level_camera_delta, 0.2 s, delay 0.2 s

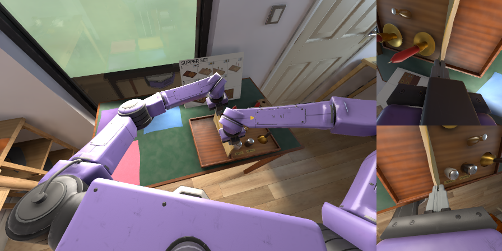R 205 555 257, 25 97 6, 95 -26 20, 2. L 166 554 433, 26 96 6, -94 26 -20, 2. Base. Head 10 58. Camera 689, 0 85 53, 100 0 0

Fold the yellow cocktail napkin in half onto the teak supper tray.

R490509498500500498501 L490510498500500499501 B500500500 E500500
